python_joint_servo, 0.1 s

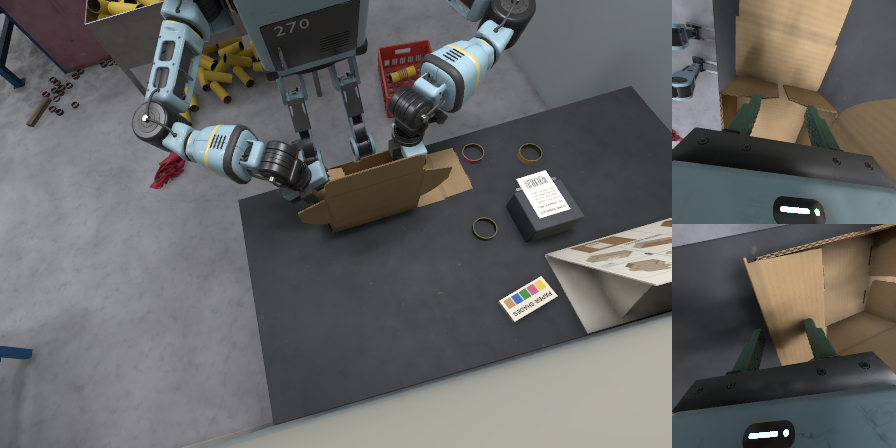R joints 90 33 -77 94 83 -74 56, 513 -92 877, 0 35 -94, -1 94 35, 56. L joints 99 32 -86 99 74 -86 -23, 506 132 887, 8 -1 -100, 100 2 8, 61. Torso joints 443. Base. Camera 985 -79 1692, -43 -1 -90, 25 96 -12
right.servo_j([1.576, 0.580, -1.349, 1.633, 1.441, -1.291, 0.982])
right.gripper.move(0.056)
left.servo_j([1.723, 0.561, -1.508, 1.723, 1.292, -1.499, -0.393])
left.gripper.move(0.061)
torso.move(0.443)
base.move(0.000, 0.000, 0.000)

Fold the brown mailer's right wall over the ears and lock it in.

right.servo_j([1.531, 0.618, -1.298, 1.634, 1.500, -1.229, 0.913])
right.gripper.move(0.057)
left.servo_j([1.707, 0.561, -1.522, 1.719, 1.261, -1.475, -0.388])
torso.move(0.442)
